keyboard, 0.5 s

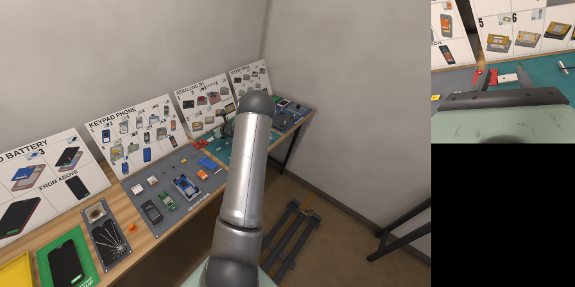R -16 611 795, -53 53 66, 78 0 63, 55. Base. Camera 707, 0 67 75, 100 0 0

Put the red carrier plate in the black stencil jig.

> a77 f45 w3 k6 e2 l5 z35
